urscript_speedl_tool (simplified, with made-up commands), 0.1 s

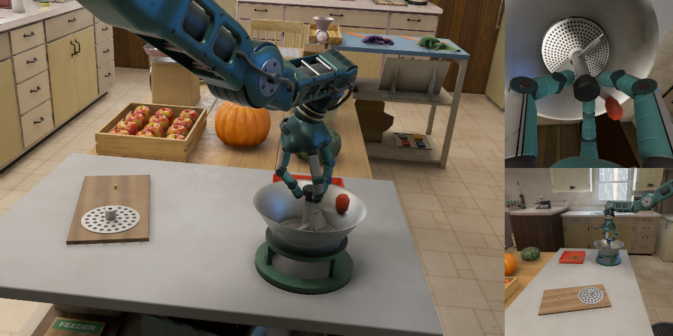R 143 458 956, 21 97 -8, 91 -23 -34, 34, tips 0 -29 152, 19 11 152, -21 12 152. Base. Camera 1430, 2 40 92, 100 -5 0

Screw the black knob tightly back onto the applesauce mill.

speedl(in_tool([-0.005, 0.017, -0.081, 0.00, -0.03, 0.12]), a=5)
rq_move(147)
set_thumb([0.000, -0.024, 0.000])
set_index([0.026, 0.016, 0.000])
set_middle([-0.018, 0.007, 0.000])
set_base([0.000, 0.000, 0.00])
